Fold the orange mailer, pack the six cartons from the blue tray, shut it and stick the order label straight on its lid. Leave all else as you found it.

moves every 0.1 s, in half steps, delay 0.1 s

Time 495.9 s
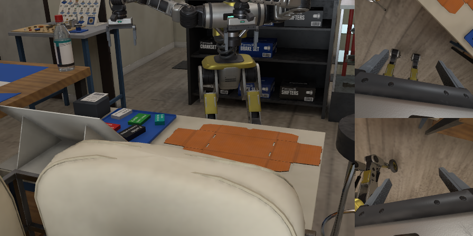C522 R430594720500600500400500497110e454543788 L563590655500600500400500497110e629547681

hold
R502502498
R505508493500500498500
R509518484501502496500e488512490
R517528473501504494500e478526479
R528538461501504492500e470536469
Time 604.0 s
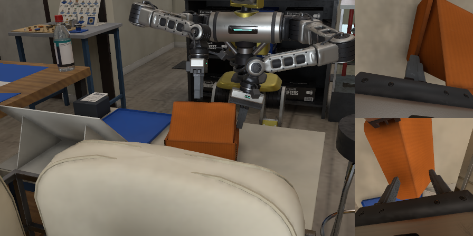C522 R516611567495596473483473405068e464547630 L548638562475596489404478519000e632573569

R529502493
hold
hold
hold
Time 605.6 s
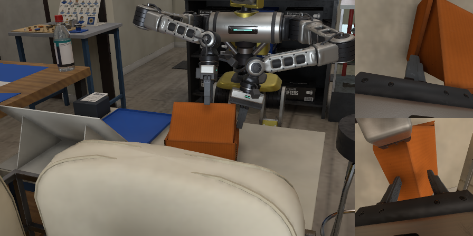C522 R522618567493595468481468407049e468549625 L548638562475596489404478519000e632573569

R498534490477500506494
R498528490470500505500
R499520494468500506497
R497516496467500508500e498510498
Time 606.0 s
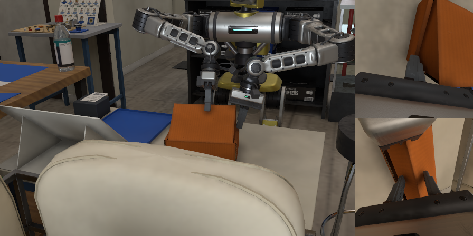C522 R522624566490587451482450415040e467552625 L548638562476596489404478519000e632573569

R498518498467500508497
R498522502467500508500
R501524504469500508503
R501526508474500505500
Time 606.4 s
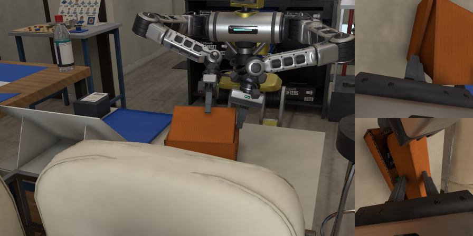C522 R522628567486572432486430430038e467557624 L548638562476596489404478519000e632573569

R501526508480500503500
R501520506490500502497
hold
R500502498500500500508
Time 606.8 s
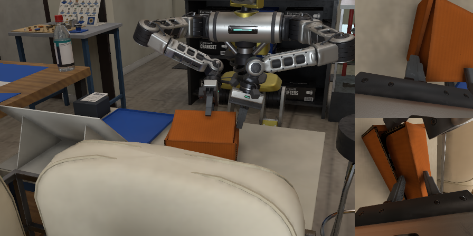C522 R522632568484563424487422439039e468563622 L548638562476596489404478519000e632573569

hold
hold
hold
R498506500524500496506
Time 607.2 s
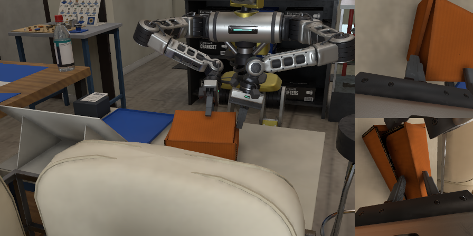C522 R522632568484563424487422438040e468564622 L548638562476596489404478519000e632573569

R499510504547500492513
R499508506557502488500
R502512510559500488508e506466501
R505520515547500490500e511484494
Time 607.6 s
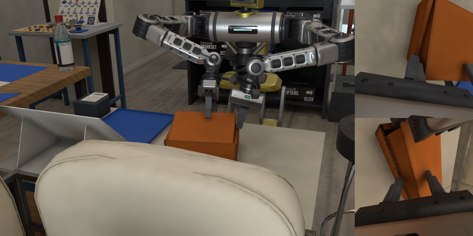C522 R522633570489585449482448417061e467558624 L548638562476596489404478519000e632573569

R507528517529500493500
R504534513515500495500
R501532508
R501528504
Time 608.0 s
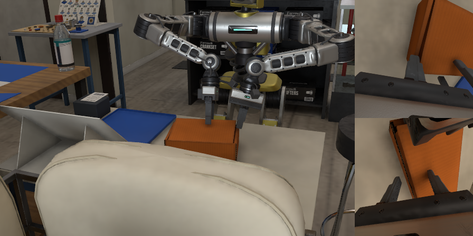C522 R523639572493594466481465408062e469557623 L548638562476596489404478519000e632573569

R500522502502500500500
R500514500
R500502500
R500478500498500500500
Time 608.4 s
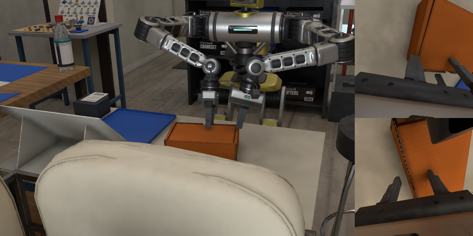C522 R523642573493594466481465408062e469560622 L548638562476596489404478519000e632573569

R498454498496502499500
R489444498488520488500
R481448497479540475469e462486539
R473462497474554466500
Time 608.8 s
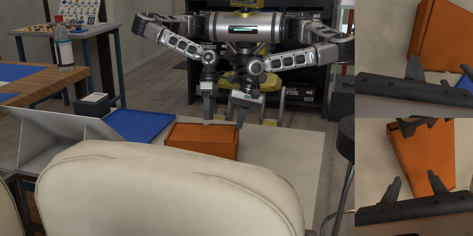C522 R522633573495592461469461413061e466557625 L548638562476596489404478519000e632573569

R469474497473560462500
R469482497473562460500
R467484498470564459500
R465482498470564459500
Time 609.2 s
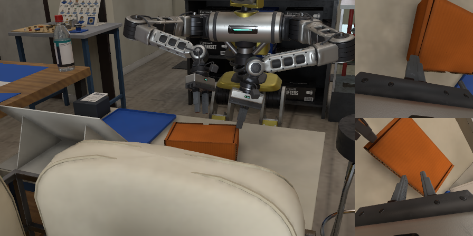C522 R515627572498583444425462446030e456560635 L548638562476596489404478519000e632573569

R462482501472564458500e473532541
R456484502472562456500
R446486505472562456500
R425490511472558454500
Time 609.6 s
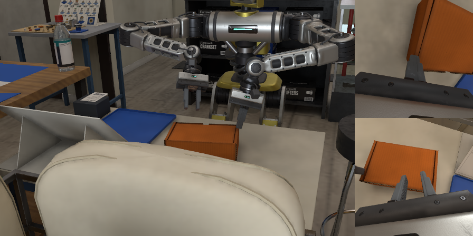C522 R506623573493570429401484495030e450568645 L548638562476596489404478519000e632573569

R406494519469552453500
R388500532472542456500
R378506548475530462500
R384508567478522467500
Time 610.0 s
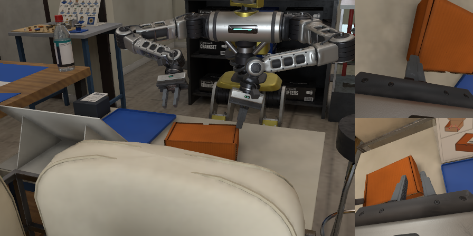C522 R484622578487558419407521530030e443575668 L548638562476596489404478519000e632573569

R395508586481518471500
R406506598481516475500e535460654
R414506609481516475500e552466647
R425506617481516473500e574484645
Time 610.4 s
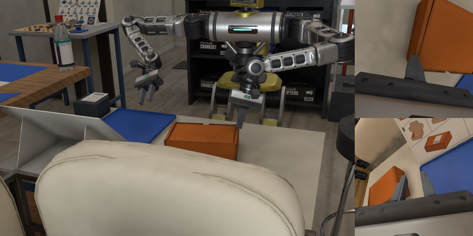C522 R462623598487548413418544537030e445569703 L548638562476596489404478519000e632573569

R436506623481518471500e601516649 Le496506501
R455510626480520469500
R473512621480520467500
R476510608480518469500
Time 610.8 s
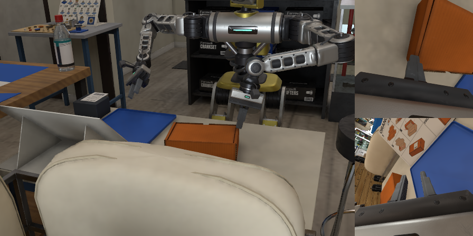C522 R450625624484538409437567539030e467572736 L548638562476596489404478519000e632573569

R470508595481516473500
R465508587483514475500e578516527
R449510590483516473500e537482516
R428508598480520469500e510468508
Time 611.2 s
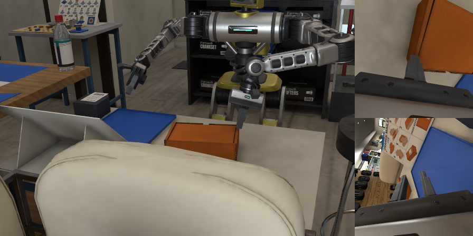C522 R443626645480529406457583535030e493582749 L548638562476596489404478519000e632573569

R415508604478522467500e488468500
R411508607476522466500e468462493
R411508605476522468500e457468487
R414508600478520469500
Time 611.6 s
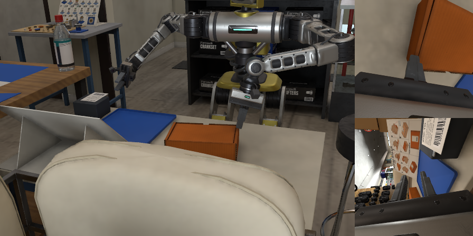C522 R425628669471519406485596524030e491574749 L548638562476596489404478519000e632573569

R431508581483516473500
R451506555486512480500
R473502529492508489500
hold
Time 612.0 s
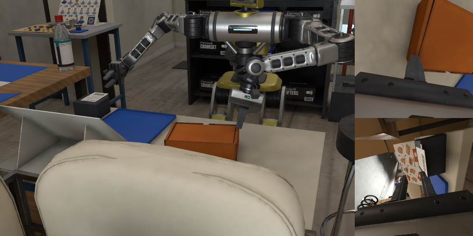C522 R411629684464514408504599513030e484573746 L548638562476596489404478519000e632573569

hold
R500502498
hold
R500506498 L505510503502502498500
R497522492498500500500 L504490497502502500500
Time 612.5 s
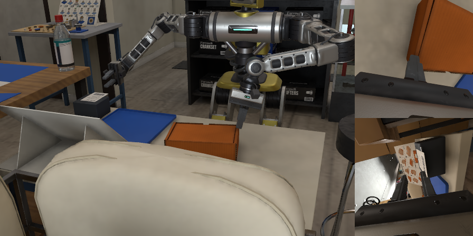C522 R411629685463514408505599513030e483573746 L548638562476596489404478519000e632573569

R493538485496500501500 L498468488502502502500
R488544476496500501500 L480446467499502504500
R485540470496500503500 L461442452499502504532
R486524464 L445446441499502504500
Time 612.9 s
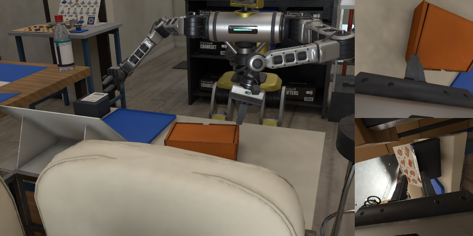C522 R409636682463511408505599510030e480580744 L546632559474596490405476520000e632570569

R486508464 L441454439496500503500
R486502466 L451464450496500503500
R489502472 L465476465496500503500
R495500485 L482488481
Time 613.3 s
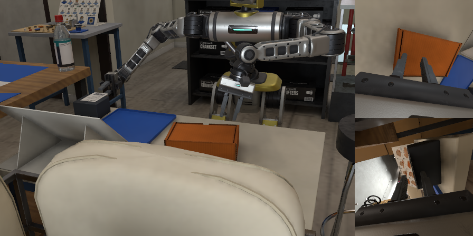C522 R406639674463510408503599509030e477584741 L535622547472595489406475521032e621567568

hold
L500500500
R498500500500500500470
hold
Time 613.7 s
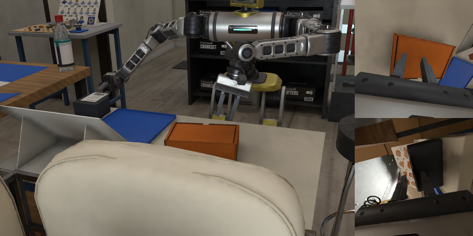C522 R405639672463510408504599510030e476585740 L533620545471595488406474522032e619567568

hold
hold
R502502502
R503490504e507496507
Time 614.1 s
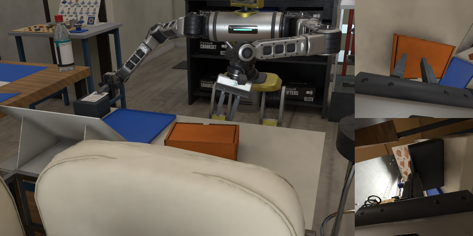C522 R405639672463510408503600509000e476585740 L533620545471595488406474522032e619567568

R503476508
R506462513
R507456515
R506458513
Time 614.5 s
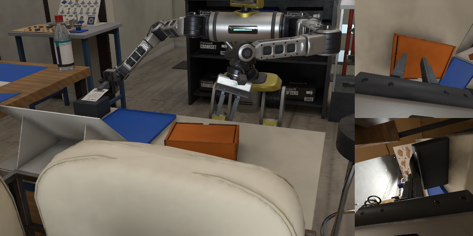C522 R406634674463510408504599510000e478581742 L533620545471595488406474522032e619567568

R504466511
R503482506
hold
hold
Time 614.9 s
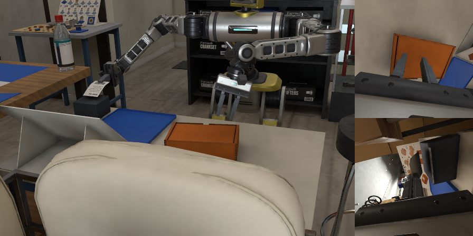C522 R407627676463511408504599510000e480575744 L533620545471595488406474522032e619567568

R500500500
hold
hold
R500500502
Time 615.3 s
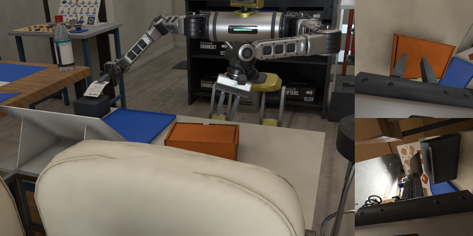C522 R407627676463510408504599510000e480576744 L533620545471595488406474522032e619567568

hold
hold
hold
hold
Re487484494
